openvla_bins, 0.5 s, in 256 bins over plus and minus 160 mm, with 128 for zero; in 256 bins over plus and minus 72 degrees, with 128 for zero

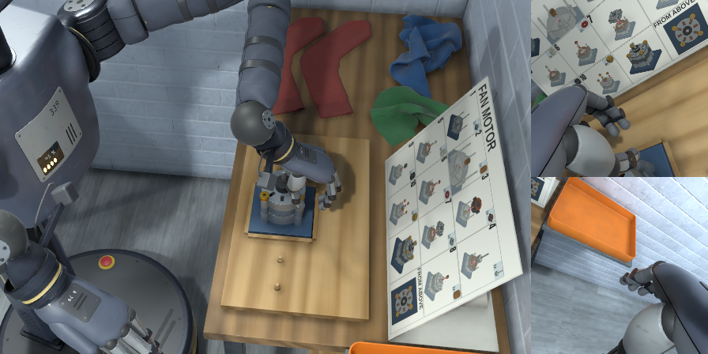R -196 214 821, 0 63 78, 92 30 -24, 96, tips 15 -12 123, 21 106 124, 4 106 125, -13 107 122, -28 104 102. L 85 44 1167, 0 63 78, -100 3 -2, 24, tips 20 -28 125, 24 -67 125, 6 -67 125, -10 -41 66, -21 -39 59. Camera 1049, 0 -63 -78

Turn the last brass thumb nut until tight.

128 128 128 128 128 128 255 128 128 128 128 128 128 128 128 128 128 128 128 128 128 128 125 117 137 128 128 128 72 123 130 128 128 128 128 128 128 128 128 128 128 128 128 128
